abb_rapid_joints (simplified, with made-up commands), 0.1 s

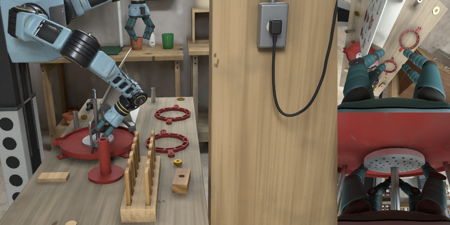R joints 77 39 -122 93 114 -79 136, 270 -198 43, -70 0 -71, -1 -100 2, 110, tips 15 -62 132, 19 64 131, -19 5 130, -19 -5 130. L joints 109 37 -90 107 108 -96 -80, 420 101 360, 0 0 -100, 88 48 0, 38, tips 19 27 131, 19 -27 131, -19 -27 131, -19 27 131. Torso joints 753. Base. Camera 589 -1538 596, -3 94 -33, 100 3 -3
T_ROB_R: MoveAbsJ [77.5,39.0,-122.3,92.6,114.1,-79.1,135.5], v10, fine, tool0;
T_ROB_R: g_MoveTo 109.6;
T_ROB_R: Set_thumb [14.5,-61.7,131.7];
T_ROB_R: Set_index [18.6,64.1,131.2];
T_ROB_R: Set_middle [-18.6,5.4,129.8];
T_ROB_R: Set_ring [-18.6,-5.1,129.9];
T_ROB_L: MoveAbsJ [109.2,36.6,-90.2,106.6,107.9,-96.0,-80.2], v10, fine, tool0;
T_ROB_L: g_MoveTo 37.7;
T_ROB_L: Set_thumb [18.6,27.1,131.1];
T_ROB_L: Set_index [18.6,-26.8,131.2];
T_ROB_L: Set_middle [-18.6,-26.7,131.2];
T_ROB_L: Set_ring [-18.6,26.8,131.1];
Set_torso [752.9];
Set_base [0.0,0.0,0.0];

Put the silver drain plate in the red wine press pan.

T_ROB_R: MoveAbsJ [75.3,37.6,-122.7,89.7,113.6,-77.9,133.7], v150, fine, tool0;
T_ROB_R: g_MoveTo 94.4;
T_ROB_R: Set_thumb [18.5,-45.3,135.4];
T_ROB_R: Set_index [18.6,35.5,136.4];
T_ROB_R: Set_middle [-18.6,-13.7,118.6];
T_ROB_R: Set_ring [-18.6,14.0,118.6];
T_ROB_L: MoveAbsJ [109.2,36.0,-90.2,105.5,107.9,-96.3,-80.7], v50, fine, tool0;
T_ROB_L: g_MoveTo 37.9;
T_ROB_L: Set_thumb [18.6,26.5,131.2];
T_ROB_L: Set_index [18.6,-26.9,131.3];
T_ROB_L: Set_middle [-18.6,-26.9,131.3];
T_ROB_L: Set_ring [-18.6,27.0,131.4];
Set_torso [750.9];
Set_base [-0.2,0.1,0.0];
